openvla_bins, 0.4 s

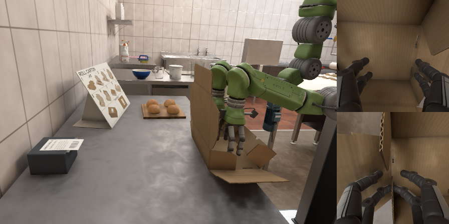R 203 71 977, -6 94 32, 11 33 -94, 38, tips 18 -29 147, 18 24 147, -18 5 143, -18 -9 145. L 220 120 795, -9 94 32, 13 33 -94, 102, tips 18 57 147, 18 -61 147, -18 -56 147, -18 60 147. Base. Camera 404, 5 -94 -33

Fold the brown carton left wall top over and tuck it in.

128 128 128 128 128 128 75 128 128 128 128 128 128 128 128 128 128 128 128 194 97 138 124 121 158 255 128 136 129 128 120 128 128 119 128 128 135 128 128 128 128
